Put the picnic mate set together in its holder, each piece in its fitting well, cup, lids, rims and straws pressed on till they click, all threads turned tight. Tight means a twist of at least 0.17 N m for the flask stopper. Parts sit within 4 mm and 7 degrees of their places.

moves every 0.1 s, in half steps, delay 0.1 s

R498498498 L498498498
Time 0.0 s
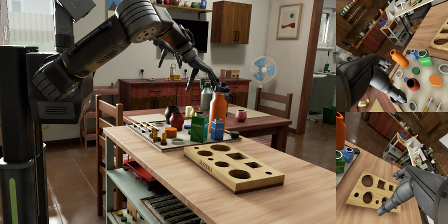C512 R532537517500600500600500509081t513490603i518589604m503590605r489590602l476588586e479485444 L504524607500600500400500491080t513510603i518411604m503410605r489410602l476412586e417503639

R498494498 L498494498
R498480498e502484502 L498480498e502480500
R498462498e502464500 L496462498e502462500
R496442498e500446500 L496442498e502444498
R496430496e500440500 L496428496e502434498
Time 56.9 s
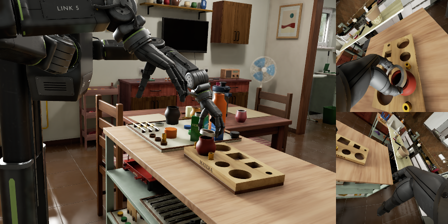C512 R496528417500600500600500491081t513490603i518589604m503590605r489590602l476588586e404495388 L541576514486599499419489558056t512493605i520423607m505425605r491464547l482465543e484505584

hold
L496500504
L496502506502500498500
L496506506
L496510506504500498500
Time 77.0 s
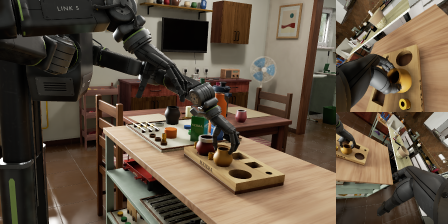C512 R496528417500600500600500491081t513490603i518589604m503590605r489590602l476588586e404495388 L550585488500600500413500550037t513486604i520436605m505436605r492465547l482465543e484527558

hold
L498498502
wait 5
L496498502500502500500t500489498i499506499m500505499r500499500
Lt500499500i500501500m500501500r500499500
Lt500501500i500499500m500499500r500501500
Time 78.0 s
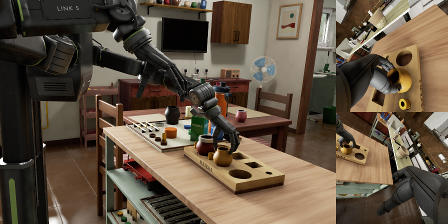C512 R496528417500600500600500491081t513490603i518589604m503590605r489590602l476588586e404495388 L550585488500600500414500550038t513486604i520436605m505436605r492465547l482465543e484527558

L498498502500502500500t500501500i500498500m500498500r500501500
Lt500501500i500498500m500498500
L498496502500502500500t500502500i500497500m500497500
L496478504t500507500i500494500m500494500r500500502l500500502
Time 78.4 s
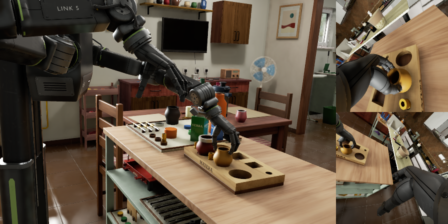C512 R496528417500600500600500491081t513490603i518589604m503590605r489590602l476588586e404495388 L551585488500600500414500551042t513488604i520433605m505434605r492465547l482465542e484527558

L496458504t500505500i500495500m500495500r500501503l500501502
L498438504r500499504l500502505
L498430502r500501505l500501503
L496446502
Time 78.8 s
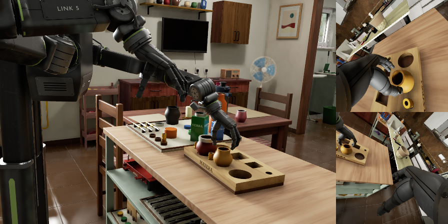C512 R496528417500600500600500491081t513490603i518589604m503590605r489590602l476588586e404495388 L550578489500600500414500551052t513493605i520428605m505428605r492465551l482467547e485524560

L496466502r500501504l500500501
Lr500500502l500500501
L498494502
Lr500500501l501500501
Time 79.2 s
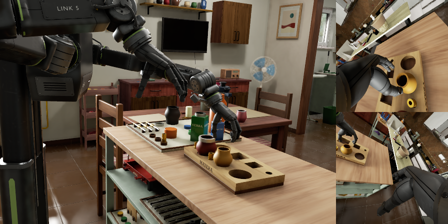C512 R496528417500600500600500491081t513490603i518589604m503590605r489590602l476588586e404495388 L550574488500600500414500551052t513493604i520428605m505428605r492466555l481467548e485522561

Ll501501502
B500499499
Ll500500502 B502493493
B506481481
B510467468
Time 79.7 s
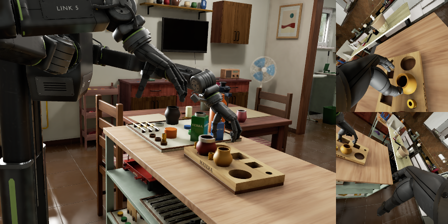C512 R496528416500600500600500490081t513490603i518589604m503590605r489590602l476588586e404495387 L550573487500600500415500552052t513493604i520428605m505428605r492466556l482468550e485522559

B513456458
B514450453
B514450452
B512456457
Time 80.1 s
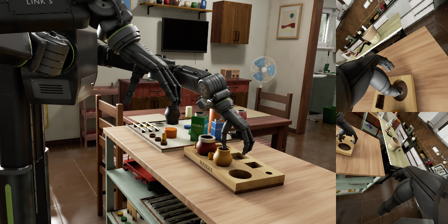C512 R491529389500600500598501479081t513490603i518589604m503590605r489590602l476588586e396495371 L553574454499600500421500561052t513493604i520428605m505428605r492466556l482467550e496522533

B510466466
B506479479
hold
hold
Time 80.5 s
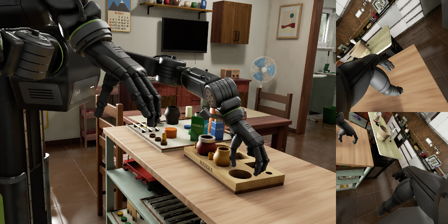C512 R482529364500600501595500469081t513490603i518589604m503590605r489590602l476588586e387495357 L551574423500600501427499569052t513493604i520428605m505428605r492466556l482467550e503522509

hold
hold
hold
hold
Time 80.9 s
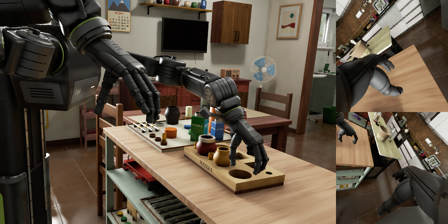C512 R483528367500600500595500470081t513490603i518589604m503590605r489590602l476588586e387495358 L551573425500600500427500569052t513493604i520428605m505428605r492466556l482467550e503522509

hold
hold
hold
hold
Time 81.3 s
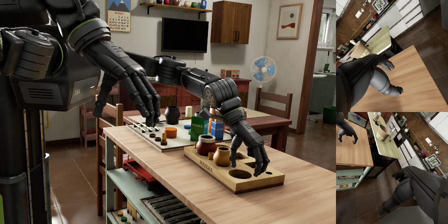C512 R483528366500600500595500470081t513490603i518589604m503590605r489590602l476588586e387495358 L551574424500600500427500569052t513493604i520428605m505428605r492466556l482467550e503522509

hold
hold
L498478506t500504500i500495500m500495500
L495460518t500510500i500490500m500490500
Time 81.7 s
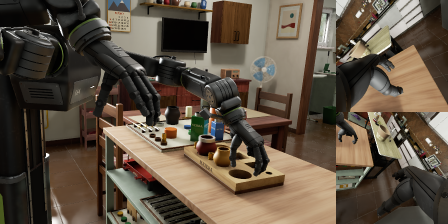C512 R483528366500600501595500470081t513490603i518589604m503590605r489590602l476588586e387495358 L551574424500600500427500569053t513493604i520428605m505428605r492466556l482467550e503522509

L490452551500496500500t500515499i500485499m500485500
L483454587500492500500t500513499i500488499m500487500
L476466620500490500500
L472474642500488500500e514484646
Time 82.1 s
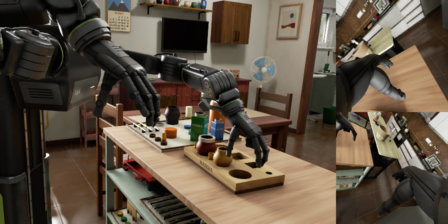C512 R483529366500600501595500470081t513490603i518589604m503590605r489590602l476588586e387495358 L550568429500600500426500568080t513507604i520414605m505414605r492466556l482467550e505520516

L470482654500488500500e504486651
L467486658500486502500e492486652
L467490658500486502500
L467492658500486502500
